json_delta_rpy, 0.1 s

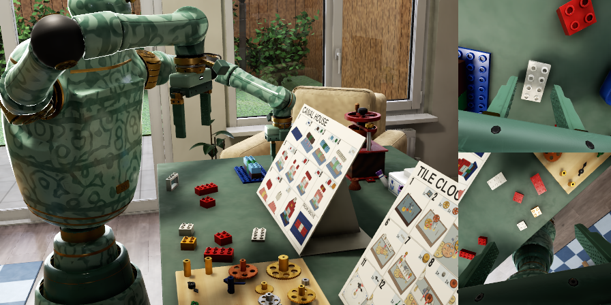R 450 -119 300, 0 0 -100, 0 -100 0, 110. L 434 540 30, -1 1 -100, 85 53 -1, 48. Base. Camera 986 -1122 560, -40 88 -27, 92 40 -4

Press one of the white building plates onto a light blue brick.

{"left": {"position": {"x": -0.4, "y": -0.3, "z": -6.2}}}
